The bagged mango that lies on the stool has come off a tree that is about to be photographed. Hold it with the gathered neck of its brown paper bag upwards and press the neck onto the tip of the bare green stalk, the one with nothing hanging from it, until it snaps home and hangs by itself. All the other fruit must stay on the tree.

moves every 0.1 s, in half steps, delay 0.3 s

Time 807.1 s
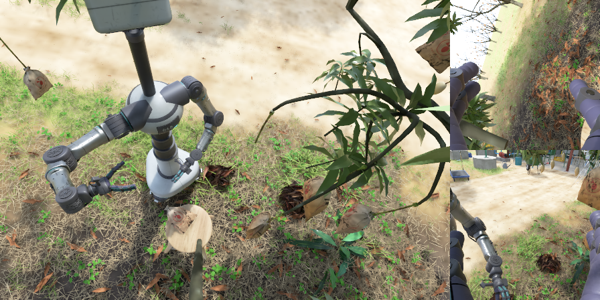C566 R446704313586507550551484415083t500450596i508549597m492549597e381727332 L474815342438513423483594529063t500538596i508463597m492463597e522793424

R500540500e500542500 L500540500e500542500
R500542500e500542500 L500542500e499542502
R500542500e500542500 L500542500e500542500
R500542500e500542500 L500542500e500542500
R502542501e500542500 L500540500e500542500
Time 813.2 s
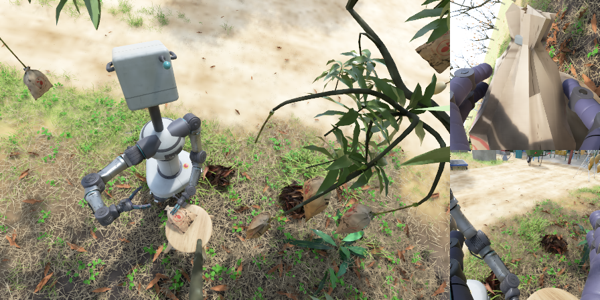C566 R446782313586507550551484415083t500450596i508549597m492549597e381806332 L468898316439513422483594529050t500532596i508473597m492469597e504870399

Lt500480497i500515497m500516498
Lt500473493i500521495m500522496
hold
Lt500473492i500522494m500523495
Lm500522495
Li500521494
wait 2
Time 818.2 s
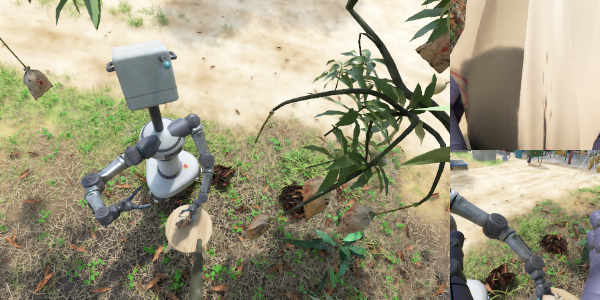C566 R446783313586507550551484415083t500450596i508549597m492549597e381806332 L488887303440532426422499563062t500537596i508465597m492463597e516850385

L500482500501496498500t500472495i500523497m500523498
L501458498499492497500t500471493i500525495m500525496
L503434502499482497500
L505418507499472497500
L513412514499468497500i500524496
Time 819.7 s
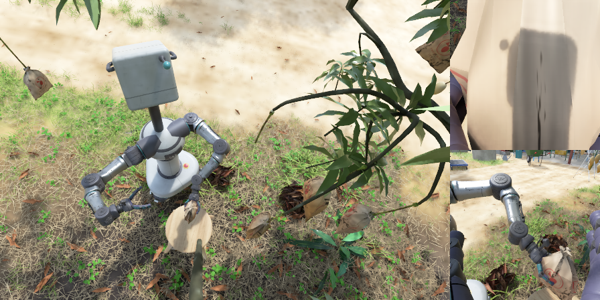C566 R446783313586507550551484415083t500450596i508549597m492549597e381806332 L498850310485535407402505517055t500533596i508468597m492467597e535814391

R499496502 L499494502
R499486502e499486502 L499484502e500482500
R500474500e500472500 L500472500e498470499
R500464500e500462500 L500462500e500462500
R500454500e503458499 L500454500e500456500
R501448503e503454499 L500446500e499450502
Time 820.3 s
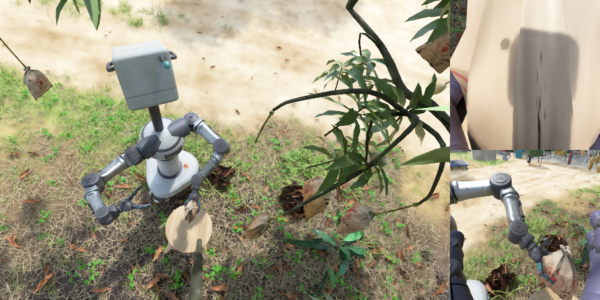C566 R446781313586507550551484415083t500450596i508549597m492549597e381805332 L498848310486535407402505517055t500533596i508468597m492467597e535813391

R502452501e503456499 L500450500e499452502
R500460500e500460500 L499460502e500460500
R500462500e497462501 L499462502e500462500
R499456502e500456500 L500454500e500456500
R499456502e500458500 L502456501e500456500
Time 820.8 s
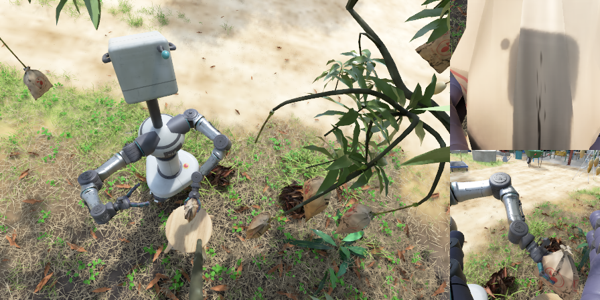C566 R446769313586507550551484415083t500450596i508549597m492549597e382794332 L498836310486535407402505517055t500533596i508468597m492467597e535801392

R499458502e500458500 L502458501e500458500
R500458500e500458500 L500456500e500458500
R500456500e500458500 L500456500e500458500
R500458500e500458500 L499458502e500458500
R499460502e499460502 L499460502e500460500
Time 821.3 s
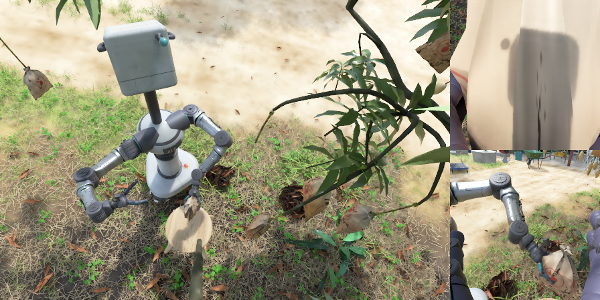C566 R446758313586507550551484415083t500450596i508549597m492549597e382783332 L498825310486535407402505517055t500533596i508468597m492467597e535790392

R499462502e500462500 L499460502e500462500
R500462500e500462500 L500460500e500460500
R500460500e500462500 L500460500e500460500
R499462502e500462500 L500460500e500462500
R499466502e498466499 L499464502e500466500
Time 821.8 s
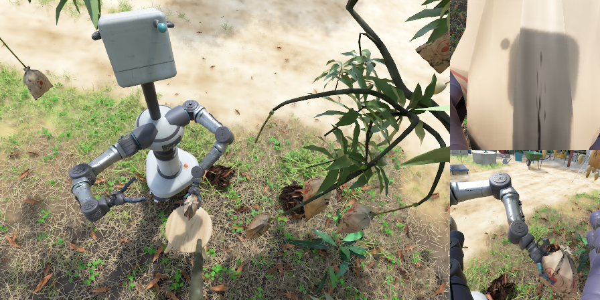C566 R446748313586507551551484415083t500450596i508549597m492549597e382772332 L498814310486535407402505517055t500533596i508468597m492467597e535779392

R500474500e496470500 L499472502e501472498
R500486500e496482500 L500484500
hold
hold
L499498502
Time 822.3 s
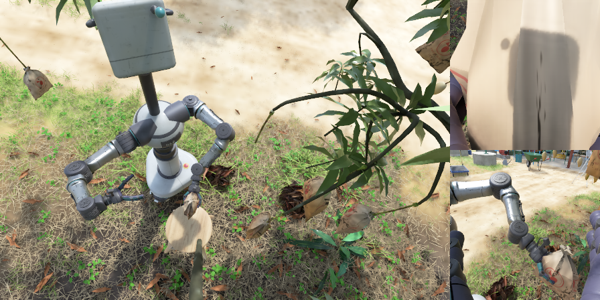C566 R446738313586507551551484415083t500450596i508549597m492549597e381762332 L498805310486535407402505517055t500533596i508468597m492467597e535770391

hold
hold
L511486509500498500500
L529466518500494500500
L546444528500490500500
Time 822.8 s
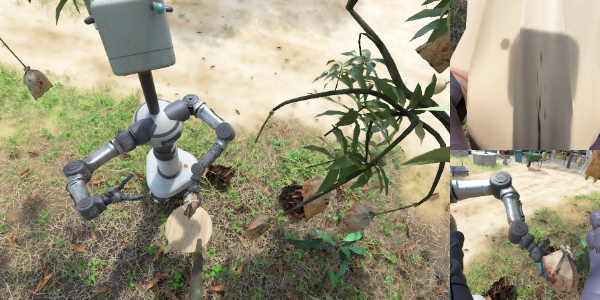C566 R446738313586507551551484415083t500450596i508549597m492549597e381762332 L498805310486535407402505517055t500533596i508468597m492467597e535769391

L560428536500488500500
L567420540500486500500
L568418543500484500500
L569418544500484500500
L570418542500486500500
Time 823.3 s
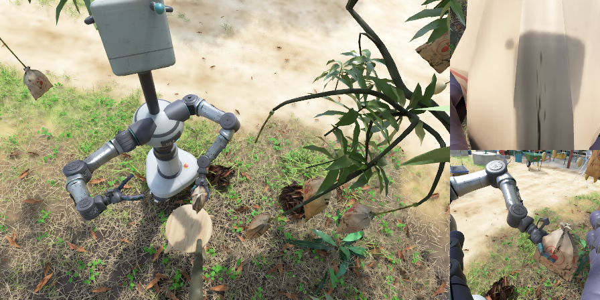C566 R446738313586507551551484415083t500450596i508549597m492549597e381762332 L509792317493535407401505510055t500533596i508468597m492467597e539760399

L569418541500486500500
L567418540500486500500
L566418542500484500500
L564416541500484500500
L562416537500486500500
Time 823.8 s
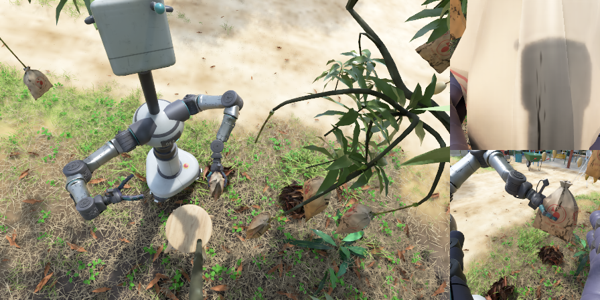C566 R446738313586507551551484415083t500450596i508549597m492549597e381762332 L527771328505535406400505496055t500533596i508468597m492467597e540743418

L561410534498486499500e372418503
L549416530497488498500e404450499
L532442525500490500500e469486510
L523462516502492501500e512502519
L517464510500494500500e520508518
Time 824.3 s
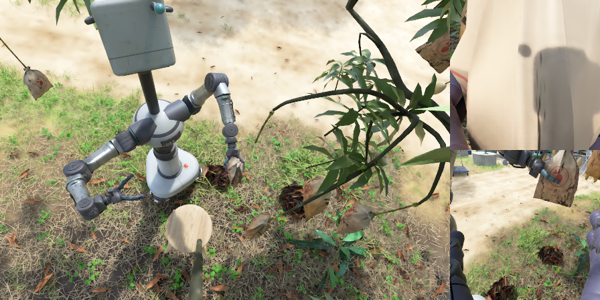C566 R446738313586507551551484415083t500450596i508549597m492549597e381762332 L544749338517534408402505483055t500533596i508468597m492467597e520723428

L516464509500494500500e517508514
L516462512500494500500e512506511
L516440509500494500500e502500504
L510416506498494499500e492496491
L502420504
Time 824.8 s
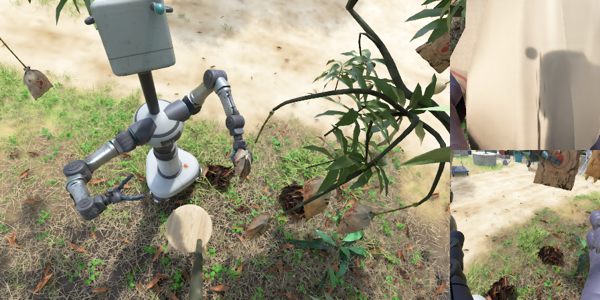C566 R446738313586507550551484415083t500450596i508549597m492549597e381762332 L550739342523535409403505478055t500534596i508468597m492467597e518723432

L499440502500498500500
L500466500
hold
hold
hold
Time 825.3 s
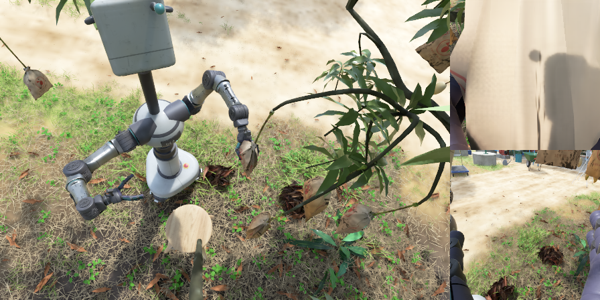C566 R446738313586507550551484415083t500450596i508549597m492549597e381762332 L551721343526534410404505474056t500534596i508468597m492467597e517722430

L497494501
L496488500499500502500
L494486499
L497488498
L498490499
L499490502
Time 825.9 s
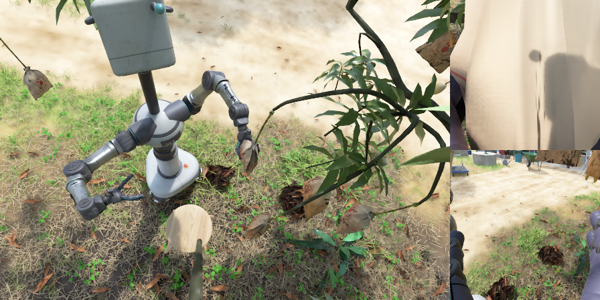C566 R446738313586507550551484415083t500450596i508549597m492549597e381762332 L551720343526534410404505474056t500534596i508468597m492467597e516722429

L499490502
L500492500
L500492500
L499490502
L499490502
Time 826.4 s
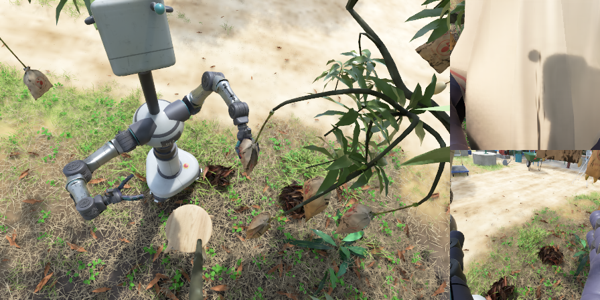C566 R446738313586507550551484415083t500450596i508549597m492549597e381762332 L550717342526534410404504474056t500534596i508468597m492467597e516722428

L500488500
L499484502
R499498502 L498482503
L497482505
hold
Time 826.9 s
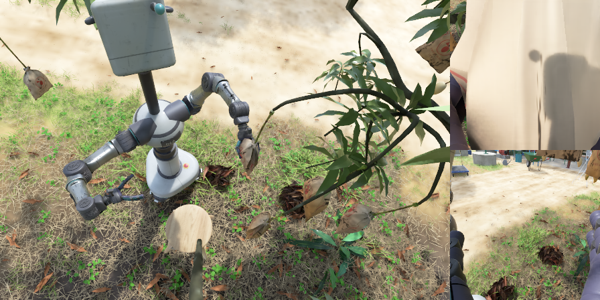C566 R446738313586507550551484415083t500450596i508549597m492549597e381762332 L551716342526535410404505474056t500535596i508468597m492467597e516722426

hold
hold
R510476503505502496500 L499506502
R521448507509506492500 L499514502
R533424512511510488500 L499516502
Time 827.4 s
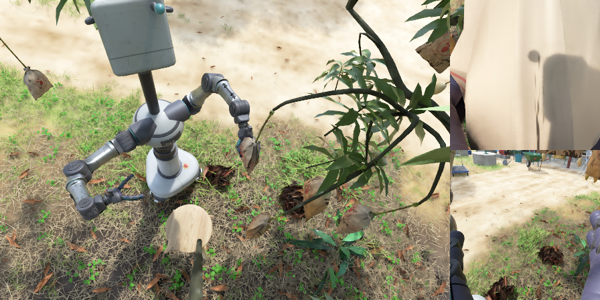C566 R446738313586507550551484415083t500450596i508549597m492549597e381762332 L551714342526534410404505474056t500534596i508468597m492467597e516722426

R537408512513512485500 L499516502
R541400512517512482500 L500516500
R543400513517512482500 L502514501
R541400512516512484500
R540400514516512484500 L499502502
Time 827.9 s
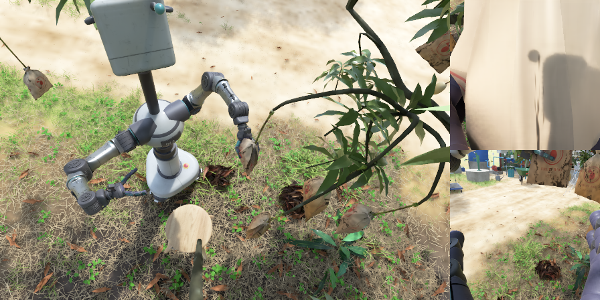C566 R452723315589496545544487411083t500450596i508549597m492549597e385756332 L550717342526534410404504474056t500534596i508468597m492467597e516722428

R541400512517512482500
R540404514517512482500
R535418511513512485500
R526436508510508490500
R513464505506504494500
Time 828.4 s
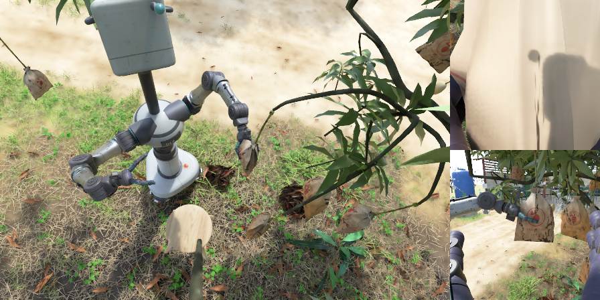C566 R464696318591476533533495406083t500450596i508549597m492549597e394743333 L550719342526534410404504474056t500535596i508468597m492467597e516722428

R505486503
hold
hold
L500492500
L503488499501500498500
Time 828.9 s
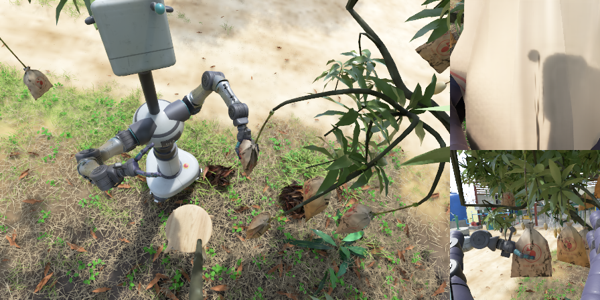C566 R469682320590466525527500404083t500450596i508549597m492549597e401736336 L550719342526534410404504474056t500534596i508468597m492467597e516722428

L504488498502500497500
L504490498502500497500
hold
hold
hold
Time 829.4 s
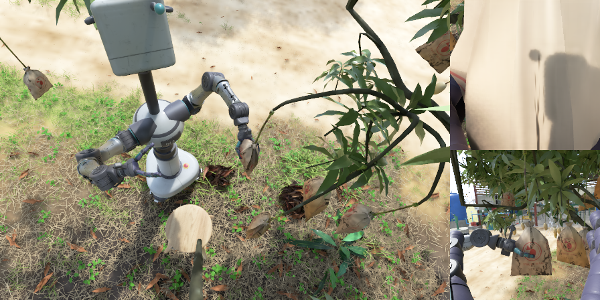C566 R469682320590466525527500404083t500450596i508549597m492549597e402736336 L551718342526534410404506474056t500535596i508468597m492467597e516722427

L499496502
L499494502
L499492502
L500490500
L500490500
L499486502
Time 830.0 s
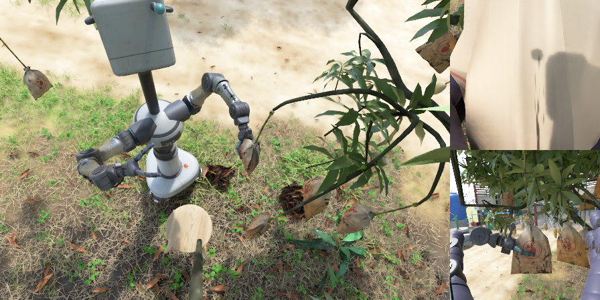C566 R469682320590466525527500404083t500450596i508549597m492549597e402736336 L551716342527534410404507474056t500535596i508468597m492467597e516722426

L496482502
L495480504500500500500
R496500502
hold
L493482508
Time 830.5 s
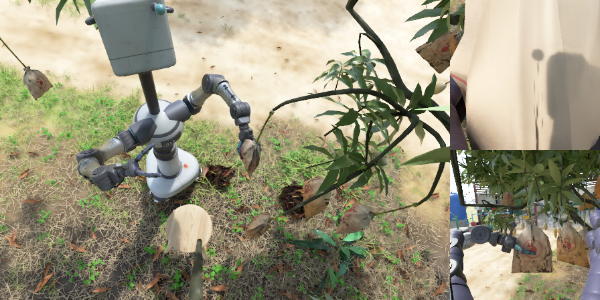C566 R470682319591466525527500404083t500450596i508549597m492549597e402736336 L552716341527535410404507474056t500535596i508468597m492467597e516722425

hold
hold
L495496504500500500500
hold
hold
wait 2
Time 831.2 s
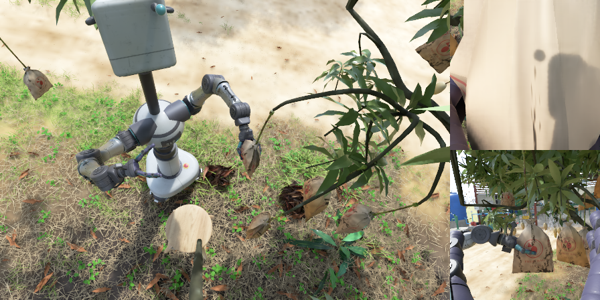C566 R470682319591466525527500404083t500450596i508549597m492549597e401736336 L552716341527535410404508474056t500535596i508468597m492467597e516722425

L497496505
L498498503
L498500503
L498502503
L499504502
hold
L500506500
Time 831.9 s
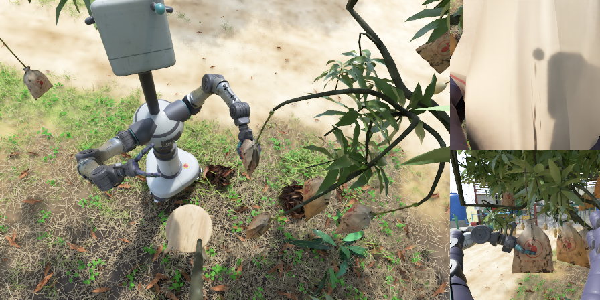C566 R469683320591466525527500404083t500450596i508549597m492549597e401736336 L551716341527535410404507474056t500535596i508468597m492467597e516722425

L500510500
L500512500
L501514498
hold
L504514498
hold
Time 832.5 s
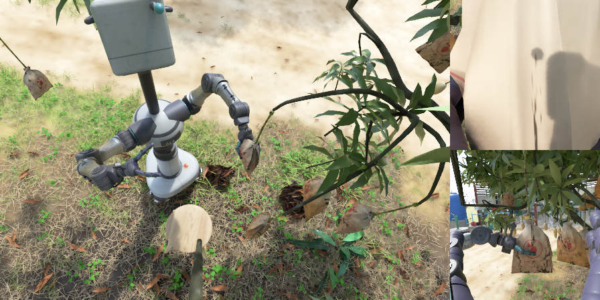C566 R469682320590466525527500404083t500450596i508549597m492549597e401736336 L551716341527535410404507474056t500534596i508468597m492467597e516722426

hold
Lt500479498i500518498m500517499
Lt500494500i500505500m500505500
Lt500501500i500499500m500499500
hold
Lt500501500i500499500m500499500
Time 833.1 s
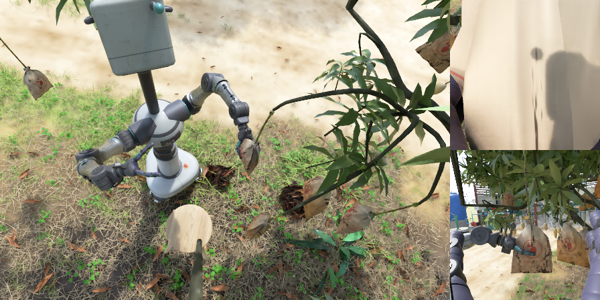C566 R469682320590466525527500404083t500450596i508549597m492549597e401736336 L551716342527534410404507474056t500534596i508467597m492466597e516722426

Li500499500m500499500
L500502500t500503500i500497500m500497500
Lt500507500i500494500m500493500
Li500494500
Lt500503500m500497500
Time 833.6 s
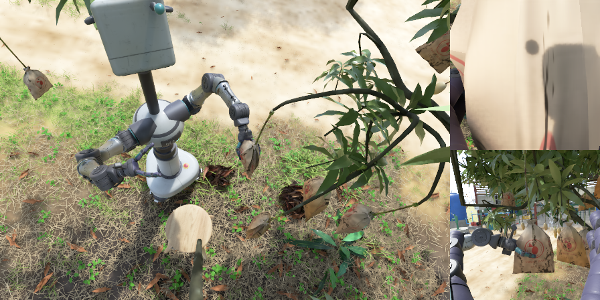C566 R469682320590466525527500404083t500450596i508549597m492549597e401736336 L551718341527535410404507474060t500536596i508465597m492465597e516722426

Lm500499500
hold
L498500503i500499500m500499500
L493502521t500504501i500496500m500496500e503500527
L488502541502500501500t500508501i500492500m500493500e530512556
L483500559t500507500m500493500e558532572
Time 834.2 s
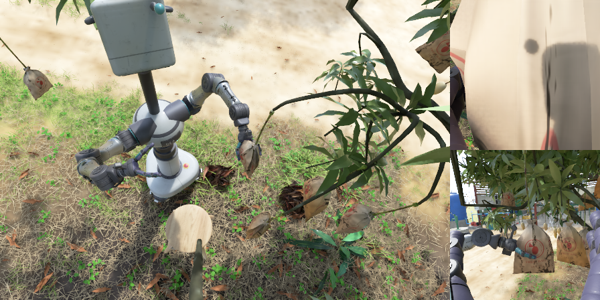C566 R469682320590466525527500404083t500450596i508549597m492549597e401736336 L551718341527535410404507474072t500542596i508459597m492459597e516722426

L480496572498500499500e565544576
L479496578i500499500e557550569
L478496579e547550559
L478498579e539550549
L478498579e530548545
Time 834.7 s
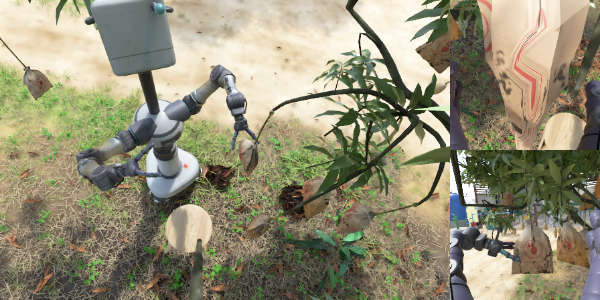C566 R469682320591466525527500404083t500450596i508549597m492549597e401736336 L547718355526535410404507475083t500550596i508451597m492450597e525727440

L479500569e520540534
L484500553e514530524
L489500531e507516513
L496500511500500500500
hold
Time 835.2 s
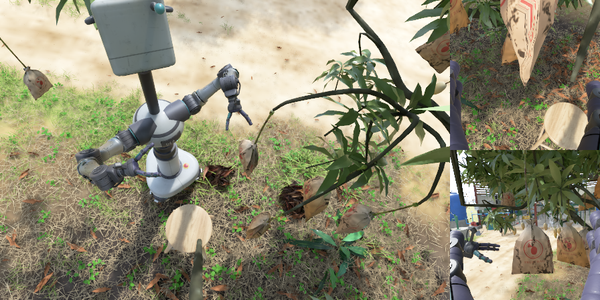C566 R469682320590466525527500404083t500450596i508549597m492549597e401736336 L541718375527535410404507474083t500550596i508451597m492450597e535740453

hold
hold
hold
hold
hold
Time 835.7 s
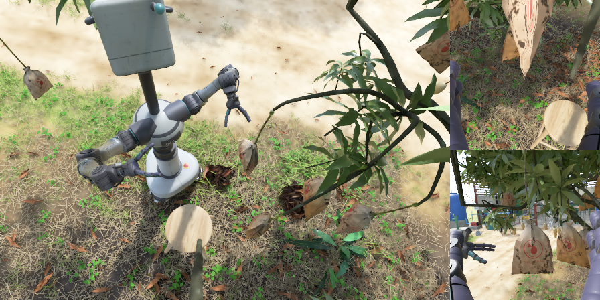C566 R469682320590466525527500404083t500450596i508549597m492549597e401736336 L541718377527535410404507474083t500550596i508451597m492450597e536742455

hold
hold
hold
hold
hold
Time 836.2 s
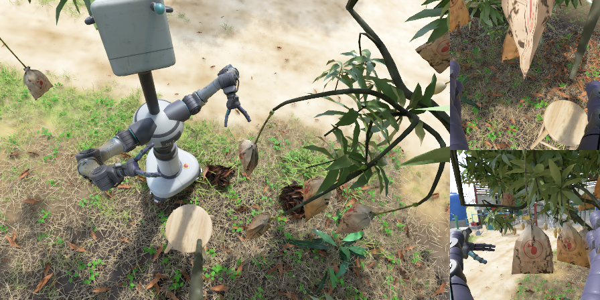C566 R469682320590466525527500404083t500450596i508549597m492549597e401736336 L541718377527535410404507474083t500550596i508451597m492450597e536742455

done
